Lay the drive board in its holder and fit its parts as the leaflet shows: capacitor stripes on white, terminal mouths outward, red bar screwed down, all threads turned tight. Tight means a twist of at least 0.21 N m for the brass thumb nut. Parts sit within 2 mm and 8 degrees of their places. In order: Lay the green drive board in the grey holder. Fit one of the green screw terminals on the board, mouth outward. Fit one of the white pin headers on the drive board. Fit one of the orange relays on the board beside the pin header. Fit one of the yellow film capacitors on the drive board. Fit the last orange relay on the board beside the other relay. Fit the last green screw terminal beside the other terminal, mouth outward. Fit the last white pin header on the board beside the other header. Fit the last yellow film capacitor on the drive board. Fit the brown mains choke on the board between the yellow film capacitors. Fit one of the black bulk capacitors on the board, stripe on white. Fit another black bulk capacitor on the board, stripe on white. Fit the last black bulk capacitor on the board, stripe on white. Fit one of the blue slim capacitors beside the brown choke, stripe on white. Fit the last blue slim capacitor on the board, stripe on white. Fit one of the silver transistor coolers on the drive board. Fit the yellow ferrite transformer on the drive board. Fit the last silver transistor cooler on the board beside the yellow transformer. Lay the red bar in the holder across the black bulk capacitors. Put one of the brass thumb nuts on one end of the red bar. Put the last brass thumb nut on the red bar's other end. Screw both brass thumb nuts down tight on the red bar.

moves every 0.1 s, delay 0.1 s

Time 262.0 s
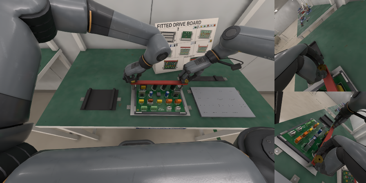C557 R570599330500600500400500494018t515529623i525565625m506562624r486542557e623528256 L495599331500600500600500496018t519470623i525435624m506436624r486457556e446515302 E497556

hold
R499499500500512500500
R499499500500522500500
R499498500500517500500
hold
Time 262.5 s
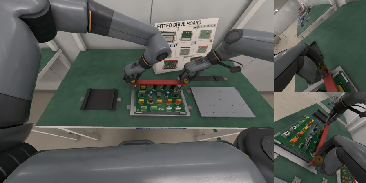C557 R570599330500600500401500514017t515529623i525565625m506561623r486542557e623527251 L495599331500600500600500496018t518470623i525435624m506435624r486457556e446515302 E497556

hold
Rt511530488m500491496
Rt508523492i499486495m500493497
R498499498500499500500t503508498i500495499m500498499
R498499498500496500500t499500500i500501500m500501500
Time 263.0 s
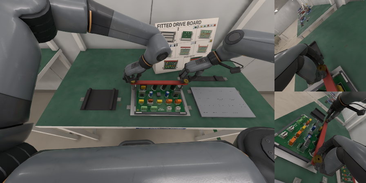C557 R570599330499600500401499514018t516528623i525566625m506560623r486542557e623526251 L495599330500600500600500496018t517470623i525435624m506435624r486457556e446515302 E497556

R499499498500495499500t500499500 Lt497470487
R499499498500493499500t500499500i500502500m500502500
R499499498500486500500t501499500i500502500m500502500
R499499499500478500500t501496500i500505500m500506500r500499502
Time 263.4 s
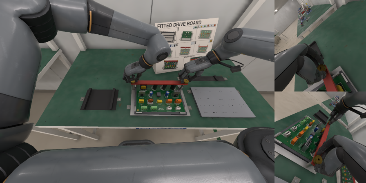C557 R570599330500600500400500500024t515526623i525568625m506563623r486542557e623528254 L495599331500600500600500496018t517470623i525436624m506435624r486457556e446515302 E497556

R500500500500469500500t502496500i500503500m500508501r500499505
R500500500500464500500t501497500i500501500m500507501r500499505
R499500500500468499500t501500500m500503501r500499506e492506528
R499499500500475499500r500499505
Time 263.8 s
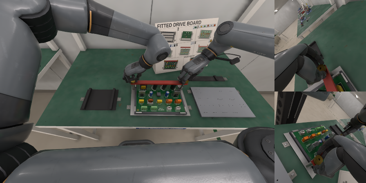C557 R570599330500600500411500454032t516522623i526571625m506571624r487541562e620531265 L495599331500600500600500496018t516470623i525436624m506435624r486457556e446515302 E497556

R499499500500486500500r500499504
hold
Rr500500501
R500499499500500499500
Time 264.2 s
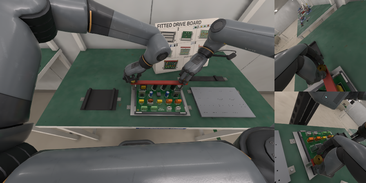C557 R570599330499600500418500443031t517523623i526571625m506571624r487540566e619532268 L495599331500600500600500496018t516470623i525436624m506435624r486457556e446515302 E497556

hold
R499500500t500502500i500496500m500497500
R499500499t500508500i499491500m500492500
R500500498499500500500t500510500i499494500m500490500
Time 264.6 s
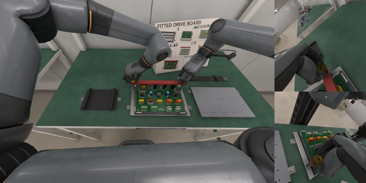C557 R570599330500600500418500443025t517526623i525567625m506567625r487540566e619532268 L495599331500600500600500496018t516470623i525436624m506435624r486457556e446515302 E497556

Rt500506500i500499499m500495500
Rt501501500i500496499m500500499
Rt502512496i499489497m500494497r500500499
R500501499500501500500t503525491i499483495m500488494r500500497
R500500500500510500500t504533486i498480493m500484493
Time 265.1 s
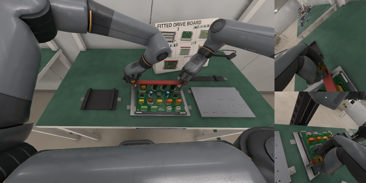C557 R570599330500600499418500443020t516528623i525565625m506563624r487540566e620532268 L495599331500600500600500496018t516470623i525436624m506435624r486457556e446515302 E497556

R500500499500519500500r500500497
R500500499501522500500r500500497
R500500500500521500500t507531487r500500497
R499500500500513500500r500500497
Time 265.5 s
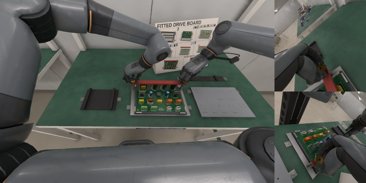C557 R570599330500600500406500467018t512529623i525564625m506564624r487540562e622530261 L495599331500600500600500496018t516470623i525436624m506435624r486457556e446515302 E497556

hold
R500499501t512532487m500484493r500501497
hold
R500500501500502499500
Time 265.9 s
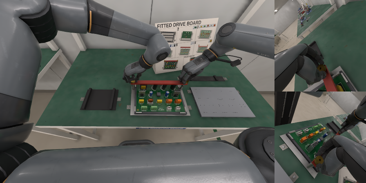C557 R570599329500600499404500474018t511529623i525563625m506563624r487541558e622530260 L495599331500600500600500496018t516470623i525436624m506435624r486457556e446515302 E497556

R500500501500508499500t513531487r500501499
R500500501501513500500
R500500501501509500500
Rt513532487r500501499
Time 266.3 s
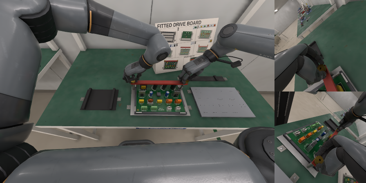C557 R570599330500600500401500485018t512529623i525563625m506563624r487542557e622529258 L495599331500600500600500496018t516470623i525436624m506435624r486457556e446515302 E497556

R500500501500502500500
hold
Rt514532487m500485493 L500500500500500500500
hold
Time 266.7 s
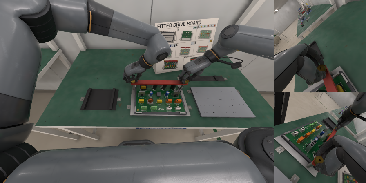C557 R570599330500600499401500486018t512529623i525563625m506563624r486543556e622529257 L495599331500600500600500496018t516470623i525436624m506435624r486457556e446515302 E497556

hold
hold
L500500500500500500500
hold
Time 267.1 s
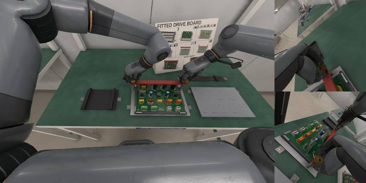C557 R570599330500600499401500486019t515528623i525563625m506563624r486543556e622529257 L495599331500600500600500498018t516470623i525436624m506435624r486457556e446515302 E497556

hold
hold
R500500501500500500500t512531488i499484495m500486494 Lt499472489i499513496
R500499501500498500500t506516496i499492498m500493497 L499500499500499500500t499486496i500506498m500508497
R500499500500496500500t499500500i500499500m500499500 L499500498500497500500t500501500i500499500m500501500
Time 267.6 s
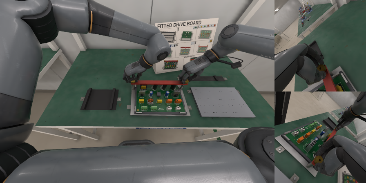C557 R570599330500600499401500484019t516528623i525564625m506563624r486543556e622529258 L495599331500600500600500499019t516470623i525435624m506435624r486457556e446515302 E497556

R500499500501497500500t499499500i500501500m500501500 L499500498500497500500m500499500
R500497500t500499500m500501500 L499498499t499501500i500499500m500498500
R500490500t501499499i500502499m500502499 L499491499t499501500i500498500m500498500
R500482500t500497499i500502499m500503499 L500482499t499502500i500497500m500497500
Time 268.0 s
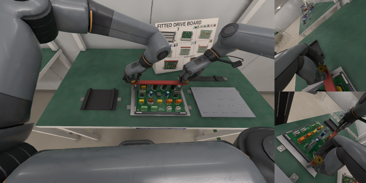C557 R570597330500600500402500481024t515526623i525566625m506565624r486543556e622529258 L495597330500600500600500502024t516473623i525433624m506433624r486457556e446514302 E497556

R500473499t501493500i501508499m500508500r500498504 L500473499t500507500i501493500m500494500r500502504e498484492
R500468499t501494501i501506500r500497506 L499467500t501506500i500495500m500495500r500501505e500476488
R500466500t502497501m500504501r500498507 L499465500r500501505e500476487
R500467500r500499506 L500467500r500501505e501478487
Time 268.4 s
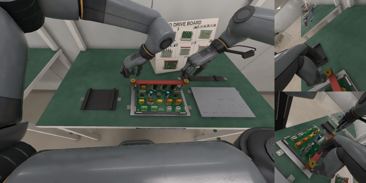C557 R570584330500600500402500481037t516520624i526573624m506573624r487540562e622526256 L494584331500600500600500502035t516479623i526427624m506427624r487458561e445506298 E497556

R500474500r500500504 L500474500r500501505e503481487
R500482500r500500503 L500482500r500501504e502487491
R500490500 L500491500
hold
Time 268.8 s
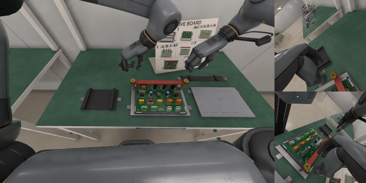C557 R570575330500600500402500481036t517520624i526573624m506573625r487540566e622525256 L494575330500600500600500502036t517480623i526427624m506427624r487460566e446500294 E497556

hold
L500500500
hold
R500501500
hold
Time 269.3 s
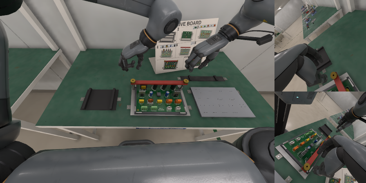C557 R570575330500600500402500481036t517520624i526573624m506573625r487540567e622525256 L494575330500600500600500502036t517480623i526427624m506427624r487460566e446500294 E497556

R500501500
hold
hold
hold
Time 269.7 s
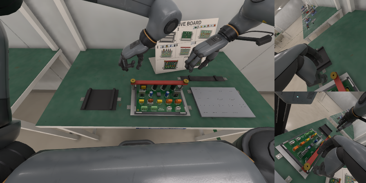C557 R570575330500600500402500481036t517520624i526573624m506573625r487540567e622525256 L494575330500600500600500502036t517480623i526427624m506427624r487460566e446500294 E497556

hold
hold
hold
hold
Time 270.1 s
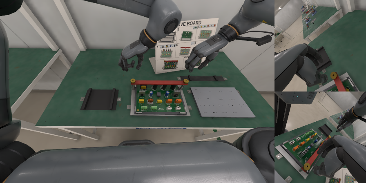C557 R570575330500600500402500481036t517520624i526573624m506573625r487540567e622525255 L494575330500600500600500502036t517480623i526427624m506427624r487460566e446500294 E497556

hold
hold
hold
hold
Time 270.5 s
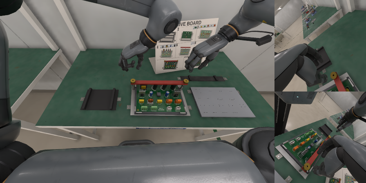C557 R570575330500600500402500481036t517520624i526573624m506573625r487540567e622525255 L494575330500600500600500502036t517480623i526427624m506427624r487460566e446500294 E497556

done
